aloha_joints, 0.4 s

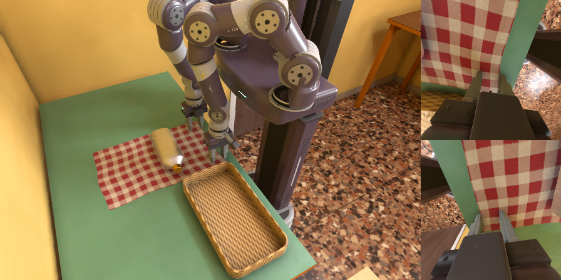R joints -18 44 46 114 0 -25 -73, 238 -132 14, 0 0 -100, 100 1 0, 38. L joints -36 39 52 106 -1 -17 -53, 231 65 14, 0 0 -100, -100 0 0, 38. Torso joints 796. Base. Camera 563 692 799, -31 -64 -70, -90 43 0
[-0.625, 0.675, 0.911, 1.855, -0.009, -0.302, -0.932, 0.40, -0.311, 0.769, 0.810, 1.997, -0.003, -0.433, -1.268, 0.40, 0.796, 0.000, 0.000, 0.000]

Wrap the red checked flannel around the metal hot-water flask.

[-0.623, 0.681, 0.908, 1.848, -0.009, -0.296, -0.934, 0.28, -0.320, 0.763, 0.809, 2.000, 0.011, -0.434, -1.273, 0.24, 0.795, 0.000, 0.000, 0.000]
